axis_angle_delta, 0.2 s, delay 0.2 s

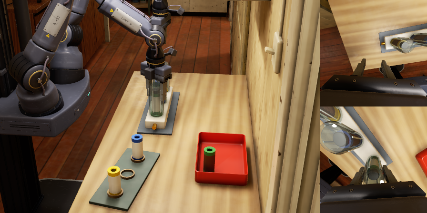R 482 -81 126, 0 0 -100, 84 -54 0, 54. L 458 248 211, 0 0 -100, -26 -97 0, 46. Base. Camera 700 -1549 839, -12 88 -46, 99 13 -1

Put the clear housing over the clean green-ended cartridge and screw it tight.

right position: 0.0 0.0 0.0; rotation: 0.00 0.00 -1.00 36.2; gripper: 4.4
left position: 0.0 0.0 0.0; rotation: 0.42 0.91 0.04 0.1
base: 0.0 0.0 0.0
